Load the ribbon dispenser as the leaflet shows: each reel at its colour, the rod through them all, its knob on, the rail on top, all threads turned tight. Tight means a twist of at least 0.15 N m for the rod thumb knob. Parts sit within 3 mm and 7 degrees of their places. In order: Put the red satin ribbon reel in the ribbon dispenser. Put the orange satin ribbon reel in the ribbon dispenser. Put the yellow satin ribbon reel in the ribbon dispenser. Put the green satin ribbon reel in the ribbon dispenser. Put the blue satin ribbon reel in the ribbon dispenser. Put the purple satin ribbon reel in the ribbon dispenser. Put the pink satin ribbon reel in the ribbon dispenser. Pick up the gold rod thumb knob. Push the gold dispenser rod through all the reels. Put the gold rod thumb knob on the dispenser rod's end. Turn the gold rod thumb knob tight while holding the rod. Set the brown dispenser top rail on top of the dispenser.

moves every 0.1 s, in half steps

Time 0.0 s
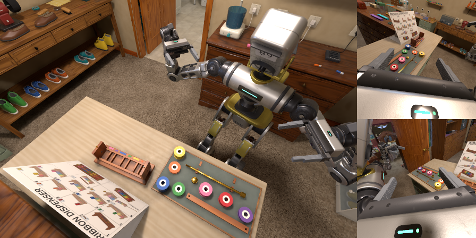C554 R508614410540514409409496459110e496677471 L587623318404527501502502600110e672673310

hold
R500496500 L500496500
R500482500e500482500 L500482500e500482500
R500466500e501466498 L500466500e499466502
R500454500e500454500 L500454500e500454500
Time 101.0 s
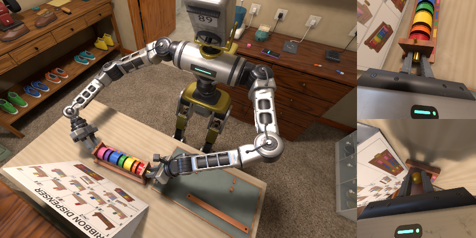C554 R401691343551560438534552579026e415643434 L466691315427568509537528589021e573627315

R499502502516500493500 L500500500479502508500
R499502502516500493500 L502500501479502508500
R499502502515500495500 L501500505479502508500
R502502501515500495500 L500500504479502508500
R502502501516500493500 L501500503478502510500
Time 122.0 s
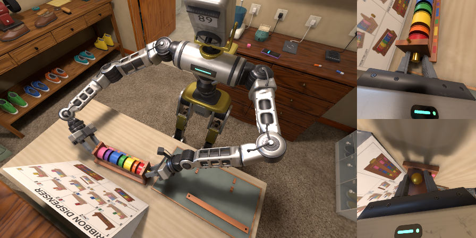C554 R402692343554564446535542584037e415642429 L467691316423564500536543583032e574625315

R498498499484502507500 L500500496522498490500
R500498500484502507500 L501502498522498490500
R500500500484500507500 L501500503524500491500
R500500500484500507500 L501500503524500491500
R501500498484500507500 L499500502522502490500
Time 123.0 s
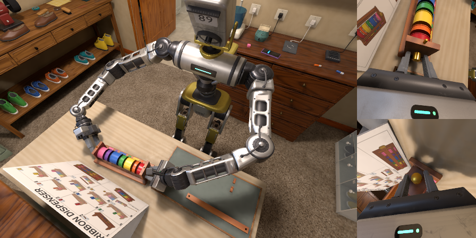C554 R402692342545549426527572564037e416647442 L467691315437571533538491592032e566633317

R498498499459500517500 L499500502557500476500
R501500498466500514500 L500500500547500480500
R499500497479500508500 L502500501529500487500
hold
L501502498501500498500
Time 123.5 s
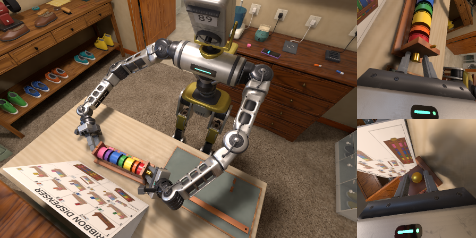C554 R401691342540531414517590540037e419652446 L467690316449561561534449579032e550638324

hold
hold
R505504496513500494481 L499502497481500507480
R505504496525500489500 L500502496463500515500
R504504500531498488500 L501500498456500518500
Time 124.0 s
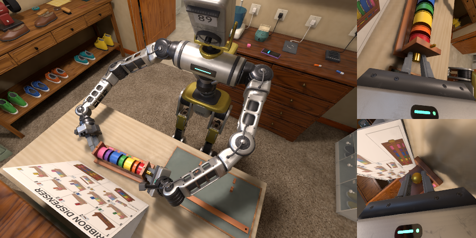C554 R401691342541537417520586548027e418650445 L466691316446566553536461585021e557636321

R504504500538498483500 L501500498449500523500
R504504500547500480500 L500502496434500528500
R503504502553500478500 L500500496427500531500
R503504502541500483500 L501500498443502524500
R503504502528500489500 L500502500466502514500
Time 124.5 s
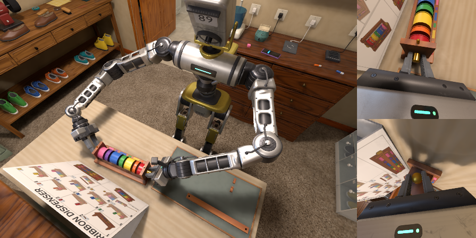C554 R401691342549558435532558575027e415643436 L466690315429569514538520590022e573627315

R503504502520500491500 L500502500476500509500
R503504502517500491500 L500502500479500508500
R503504502516500493500 L501502498480500506500e494480499
R503504502518500494500 L501502503480502506500
R503504502519500493500 L501502503479502508500
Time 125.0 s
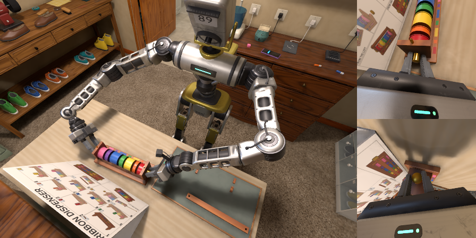C554 R401692343553564444535544583027e415642430 L466690315423564500535541584021e573622314

R503504502517500491500 L501502503479502508500
R503504502517500491500 L501502503479502508500
R503504502519500493500 L501500503475500511500e531572514
R503504502524500491500 L501500503468500514500
R503504502525500489500 L499500502467502515500e526580527
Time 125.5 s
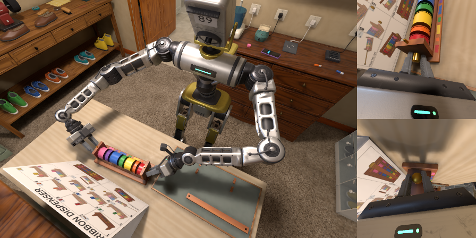C554 R401692343558568454538528589027e416640421 L467690315418555486530563572021e581640317

R503504502519500493500 L500500500479502508500
L500502500493500503500
hold
hold
R503504499490500505511 L498500499517500491511
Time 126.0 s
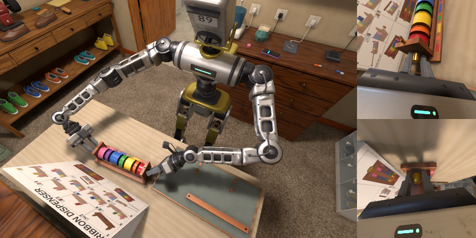C554 R402692343560569460538520590027e417639416 L467691316415550482527570566021e583647320

R501504498478500510500 L499500502533500485500
R497500501472500511500 L499502502538500483500e464408474
R497498501473500509500 L501502503538502483500
R498498499479500508500 L499500497530500485500e458416488
R498500499481502507500 L500500496524498487500
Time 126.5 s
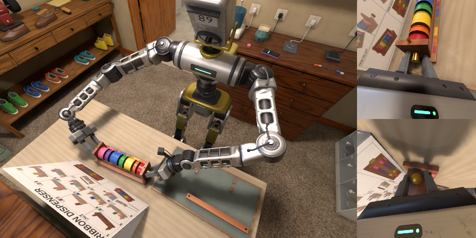C554 R402692343554564445535542584038e415642429 L467691316423564500535543583032e574625315

R498498499483502509500 L501502498523498488500e486484501
R498498499484500507500 L499498497522498490500
R499498497484500507500 L502502501524500491500
R501502498484500507500 L502502501524502491500
R500500500484500507500 L501500503525502489500
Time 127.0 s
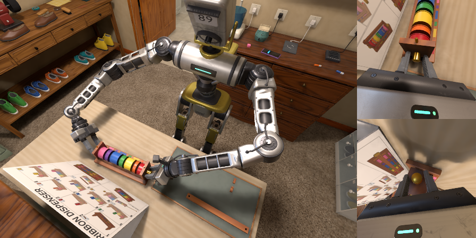C554 R402692342549559436532556576038e415643435 L467691315429569514538521590032e573628315

R500498500482500506500 L499498502525500489500
R500500500479500508500 L500500500529500487500
R498500499468500514500 L500502500545500480500
R498498499459500517500 L500502500559500475500
R498498499456500518500 L499500502562500475500
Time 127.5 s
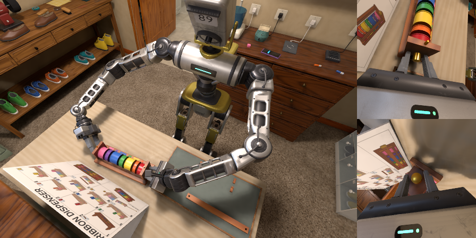C554 R401691342544545422525577559038e417647442 L467691315440569540538481590032e565634318

R498498499462500517500 L501500503554500477500
R501500498469500512500 L501500503542500481500
R501502498482500506500 L502500501522500490500
L500500500507500497500
hold
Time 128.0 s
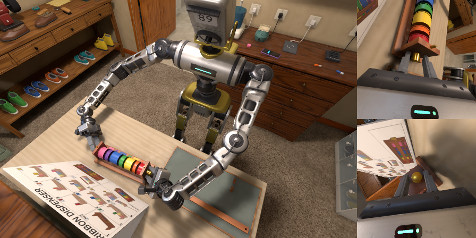C554 R401691343540531414517590540037e419652446 L467690316449561561534449579032e550638325

L499502497
hold
hold
R502504497515500495481 L499502497481500507480
R502504497525500489500 L499502497466500514500
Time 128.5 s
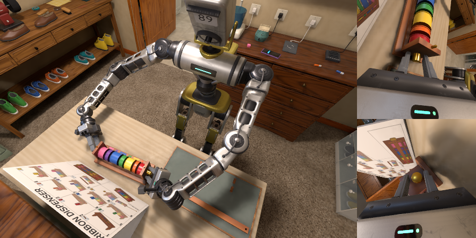C554 R401691342541533415519588543037e419651445 L467691316448563558535454582032e553637323

R504504498531500488500 L500500500458500519500
R504504500537500485500 L499502497447498522500
R503504502547500480500 L499502497434498528500
R503504502551500477500 L499502497427500531500
R503504502541500483500 L500500500444502522500
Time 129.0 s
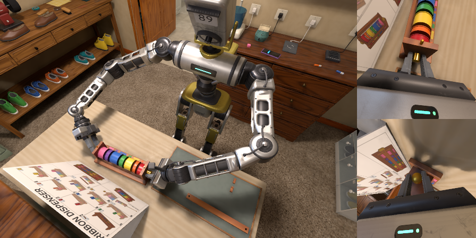C554 R401691342547555431531563571026e415644438 L467691315432570520538511592022e572630316

R502504501526500488500 L500502500467502513500
R502502501519498493500 L500504500479500508500e493468496
R502502501516500493500 L500504500479500508500
R502502501516500493500 L500504500480500506500e494470499
R502502501516500493500 L501504503481500507500
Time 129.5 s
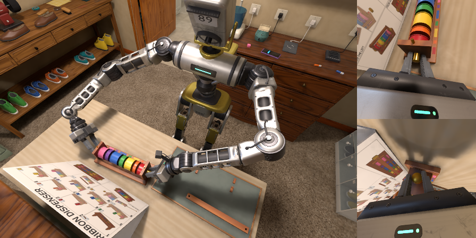C554 R401692343552563442535546581026e415642431 L467690315424565503536537586021e572621314

R503502499515500495500 L501504503481500507500
R503504499515500495500 L500504504480500506500
R503504499516500493500 L499502502479500508500
R502504501516500493500 L499502502479500508500e526566511
R502504501519500493500 L497502501474500512500
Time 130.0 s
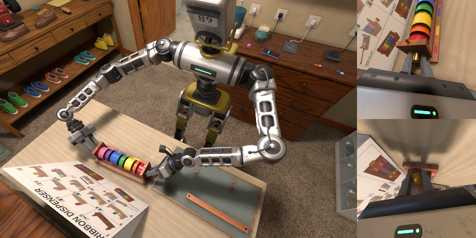C554 R402692343556567450537534587026e416640425 L467690316420560493533554578021e579634316

R502504501525500489500 L497502501466500514500
R502502501520500491500 L498500499472500511500
R503502499509500496500 Le511534513
hold
hold
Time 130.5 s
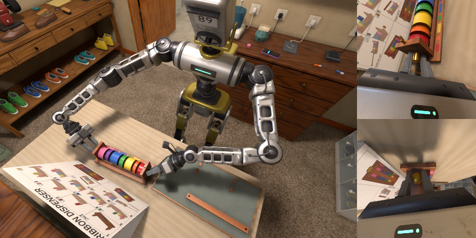C554 R402692343560569460538519590027e417639417 L467690316416550482528570566021e583647320

R501504498488500504511 L498502499516500493511
R499504497476500509500 L497502501532500486500e473426475
R499502497472500511500 L497502501539500482500
R498498496474500512500 L499502502538502483500
R498498499478500510500 L500502500532500486500
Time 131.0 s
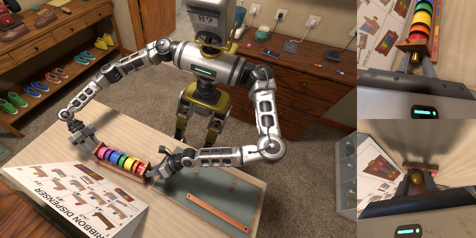C554 R402692343555566448536538585038e415641427 L467691316422562497535548581032e576629315

R498498499481500507500 L499500497523500488500
R498500499485500505500 L500500496521498489500e481474500
R500500500485500505500 L499500497522498490500
R500500500484500507500 L502502501522500490500
R500500500484500507500 L501500503521502492500
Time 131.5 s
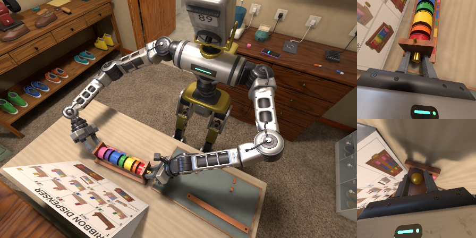C554 R402692343551560438533553578038e415643434 L467691315428568510537527589032e572625315

R498498499485500505500 L499500502521500492500
R498498499485502505500 L500502500522500490500
R500500500484500507500 L500500500522500490500
R500500500475500511500 L502500501535500484500
R499498497463500515500 L500502500551500477500
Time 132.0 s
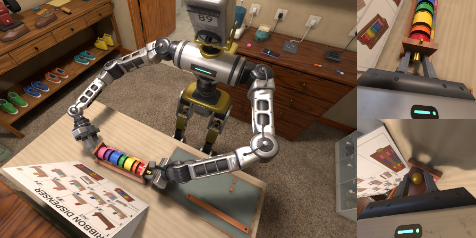C554 R402692342547554430530565570038e416645439 L467691316434571524539506592032e570631316

R499498497456500518500 L499502502562500475500
R498498499459500517500 L501500503561500476500
R500498500465500516500 L501498503551500477500
R501500498475500511500 L500500500534500486500
L500500500516500493500
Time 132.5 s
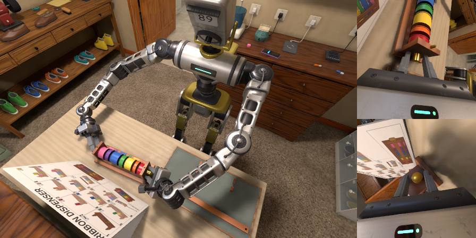C554 R401691342541532414517589541037e419652445 L467690316448561560534450580032e551637324

hold
hold
hold
R502504497513500494481 L499502497481500507480
R502504497525500489500 L499504497463500515500
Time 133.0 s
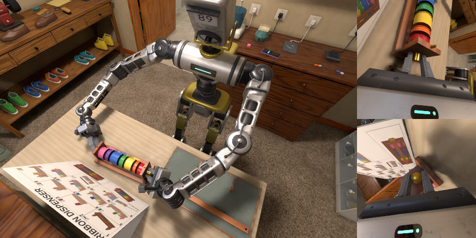C554 R401691342541535416519587546027e419651445 L467691316447564556535457583021e553637323

R503504499531500488500 L500502500456500518500
R503504499537500485500 L499502497447500522500
R503506499547500480500 L499504497434500528500
R503506502551500477500 L499502497427500531500
R502504501541500483500 L500502500444502522500
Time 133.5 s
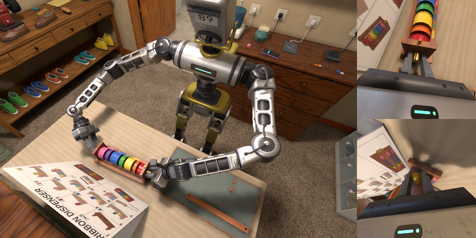C554 R401691343549557433531560574026e415644438 L467690315430570516538517591021e572630316

R502504501528500489500 L500502500467502513500
R503504499519500493500 L500504500479500508500
R503504499516500493500 L498502499479500508500
R503504499516500493500 L500502500479500508500
R503504499516500493500 L499504502481502507500
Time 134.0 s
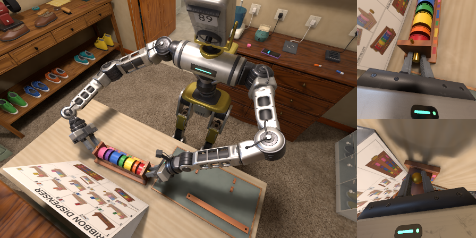C554 R402691343553563443535545582026e415642431 L467690315424565502536540585021e572621315

R503504499516500493500 L501504503481502507500
R503504499516500493500 L499502502479500508500
R503504499515500495500 L499502502479500508500
R503504499516500493500 L499502502479500508500e528568512
R503504499521500492500 L497502501471500513500
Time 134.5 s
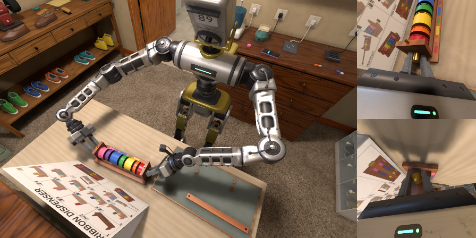C554 R402692343557567452537531588026e416640424 L467690316419558490532558575021e579634316

R503504499525500489500 L498502499465500516500
R503504499519500493500 L498500499475500511500
L498500499491500504500
hold
hold
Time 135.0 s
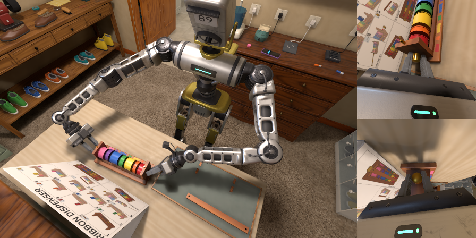C554 R402692343560569460538520590026e417639417 L467690316415550482527570565021e583646320

R501504498490500505511 L498502499516500493511
R501504498478500510500 L497502501533500485500
R498502499472502511500 L499502502539502482500
R498498499475502511500 L499502502538502483500e459400480
R498498499479500508500 L499500497531500488500
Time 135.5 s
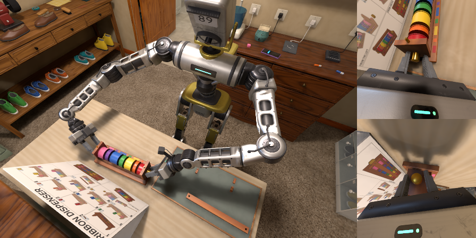C554 R402692343554565446536540584037e415641428 L467691316422563499535545582032e576629315

R498500499482500506500 L499498497523498488500
R498500499484500507500 L500500496521498489500e481478500
R500498500484500507500 L499500497522498490500
R500498500484500507500 L502502501524500491500
R500500500484500507500 L501500503524500491500
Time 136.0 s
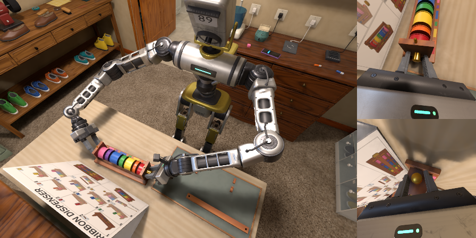C554 R402692342550559437532555577037e415643434 L467691315428569512538524590032e572625315

R498500499484500507500 L501500503522500490500
R498500499485500505500 L499500502522502490500
R500500500484500507500 L500500500524500491500
R501500498472500511500 L500502500538500483500
R499498497460500516500 L500502500554500477500
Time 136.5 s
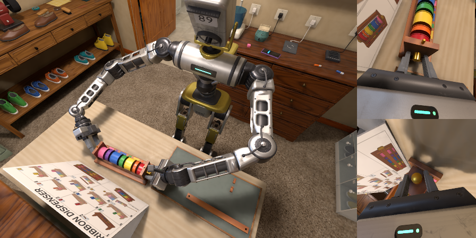C554 R402692342546549426527572564037e416645440 L467691315437571533539492592032e569632316

R498498499456500518500 L499500502563500473500
R498498499459500517500 L501500503559500475500
R500500500466500514500 L502498501547500480500
R501502498479500508500 L502500501529500487500
L500502500513500494500
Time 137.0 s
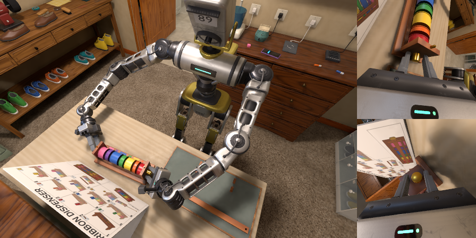C554 R401691343541531414517590541037e419652446 L467690316449561561534449579032e551638324

hold
R500504496500500500500
hold
R500504496500502500481 L499500497497500501480
R503504495509500496500 L499500497485500505500
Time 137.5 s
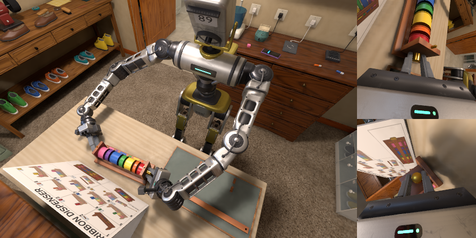C554 R401691342540531414518590541027e419652446 L467691316449561560534450580021e550638324

R504504498521500492500 L499502497469500512500
R504504498529500487500 L500502500459500517500
R504504498535500484500 L500502500453500520500
R504506500545498480500 L499504497439500524500
R504506500553498478500 L499504497429500529500
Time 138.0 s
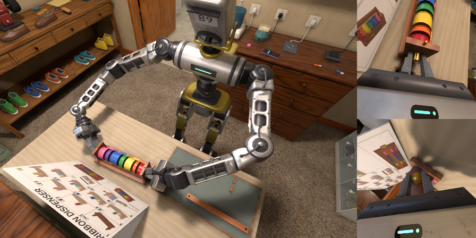C554 R401691342545548425527573563027e416646441 L467691316438571533538491592021e568633317

R504506500546500481500 L500502500438500525500
R503504499531500488500 L500502500459502517500
R504504500521500492500 L500504500475502511500
R503504499519500493500 L500504500480500506500
R503504499516500493500 L500502500480500506500
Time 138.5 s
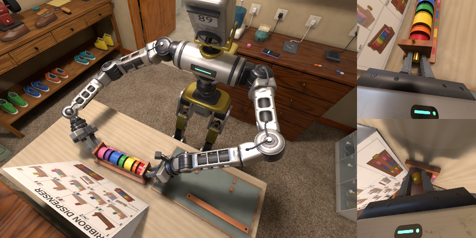C554 R401691343552562441534548580027e415642433 L467690315425566505536534587021e573623315

R503504499516500493500 L500502500480502506500
R504504500516500493500 L501504503480502506500
R504504500516500493500 L498504503479500508500
R503504499518500494500 L499502502480500509500e531568507
R503504499519500493500 L499500502480502509500
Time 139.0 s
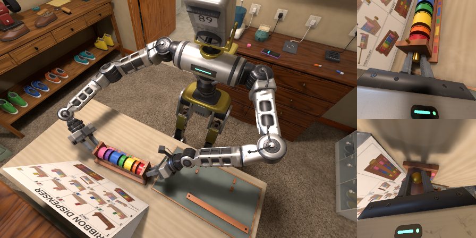C554 R402691343555566450536535586027e415641427 L467690316420560493533553578021e577630315

R503506499521500492500 L499502502472502511500
R504506500525500489500 L497502501465500516500e532592529
R504504500521500492500 L498500499471500513500
R504504498512500496500
hold
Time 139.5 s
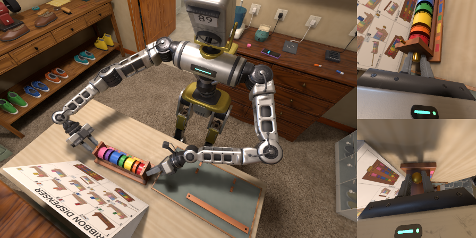C554 R402691343560569459538520590027e417639417 L467690316415550482527570566021e583646320

hold
R504504498490500505511 L498502499516500493511
R502504497478500510500 L499502502533502485500
R501504498473500509500 L499502502539502482500e463406473
R498498499475500511500 L500500500538500483500
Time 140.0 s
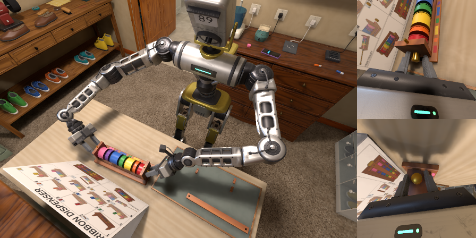C554 R402692343556566451537534587038e416641425 L467691316420560493533554577032e579634316

R498500499480500509500 L499502497532498486500
R498500499481502507500 L499500497525498489500
R499500502484502507500 L501500498522498490500
R500498500484500507500 L501500498522500490500
R498498499484500507500 L500502500522500490500
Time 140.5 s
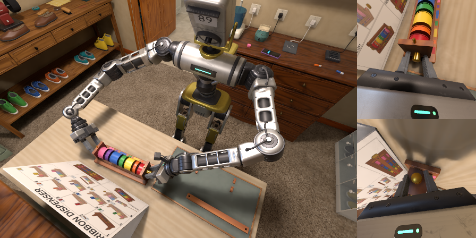C554 R402692342551561439533552579038e415642433 L467691315427568509537528588032e572623315

R498500499484500507500 L501502503524500491500
R498500499484500507500 L501500503524500491500
R500500500484500507500 L500500500522500490500
R501500498481500507500 L500498500526500488500
R501498498469500512500 L499500502542500481500
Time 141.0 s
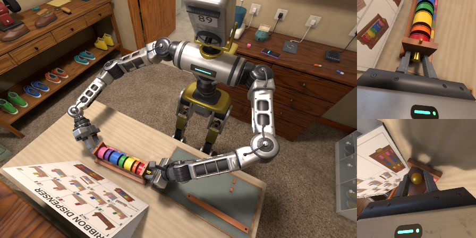C554 R402692342547554430530564570038e415645438 L467691316433571523539506592032e571630316

R498498499460500516500e507516535 L500502500557500476500
R498498499456500518500 L499502502565500474500
R499498497460500516500 L501500503557500476500
R501500498468500514500 L501498503545500480500
R501502498480500509500 L500500500527500491500
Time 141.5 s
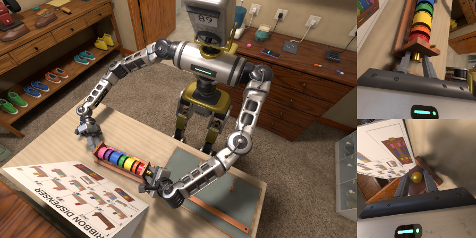C554 R401691342540532414518589542037e418650446 L467690316449561560534450580032e553637323

L501502498509500496500
L501502498
hold
R502504497501500498480 L499502497497500501480
R503504495512500496500 L499502497484500507500
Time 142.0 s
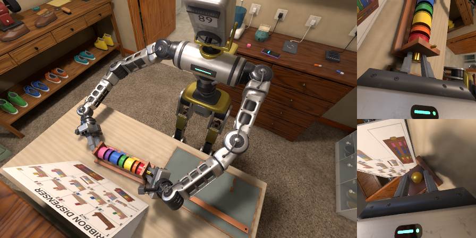C554 R401691342540531414518589541037e419651446 L467691316449562560534451580021e551638324

R503504495524500491500 L499502497467500513500
R504504498529498487500 L499502497459500517500
R504504500536498482500 L499502497450500521500
R502506501547500480500 L499504497435500526500
R501504503553502478500 L499504497427500531500
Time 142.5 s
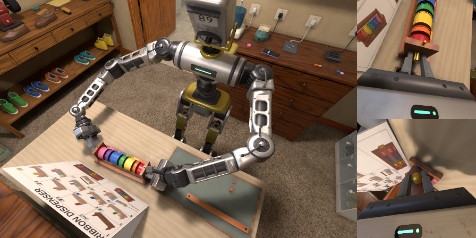C554 R402691342547552429529567568027e415645440 L467691316434571526538502592021e568632317

R499504502541500483500 L500502500442500526500
R500502500525500489500 L500502500465502516500
R499502502518500494500 L500502500476500509500
R499502502516500493500 L500502500479500508500
R499502502516500493500 L501504498480500506500e498478499
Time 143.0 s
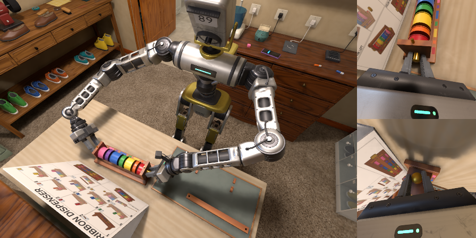C554 R402692343552562441534548581027e415641432 L467690316425566506536534587021e572623315

R500502500515500495500 L500504500480500506500
R500502500515500495500 L499502502479500508500
R500502500515500495500 L499502502479500508500
R500502500516500493500 L499502502479500508500e530566509
R500502500519500493500 L500502500475500511500
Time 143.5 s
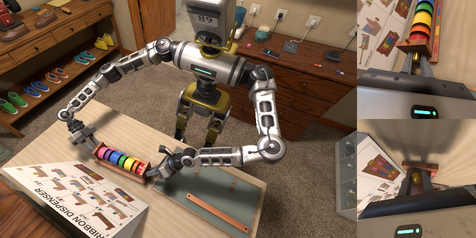C554 R402692343557566451537533587027e415640425 L467690316420559492533555577021e578632315

R500502500524500491500 L500502500468500514500
R500502500524500491500 L498502499466500514500e527582528
L498502499479500508500
R500502500
hold
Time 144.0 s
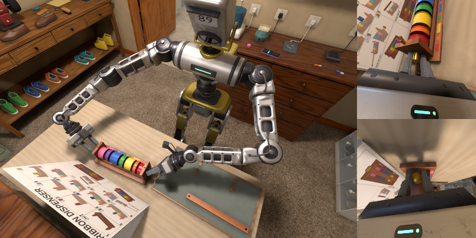C554 R402692343560569460538520590027e417638417 L467690316415550482528571565021e583647320

hold
R498502499490500505511 L498502499517500491511
R498502499478500510500 L500502500534500486500
R498500499472500511500 L499502502538500483500e464410474
R499498497473502509500 L499500502538500483500
